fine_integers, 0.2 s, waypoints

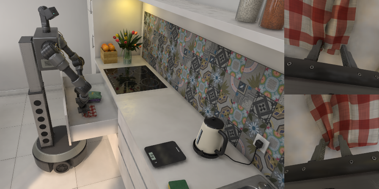R 287 -59 18, 8 28 -96, 99 5 10, 34. L 279 92 17, 10 -8 -99, -99 -5 -10, 49. Base. Camera 202 -1917 1323, 31 81 -50, 94 -32 6
28686,-5885,1837,-20418,-21777,-3956,3389,27937,9167,1745,-22616,21564,-2059,4883,0,0,0

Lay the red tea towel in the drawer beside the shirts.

28224,-5925,1728,-20440,-21837,-4104,2783,27307,9197,1717,-22610,21558,-2063,3867,1,0,1
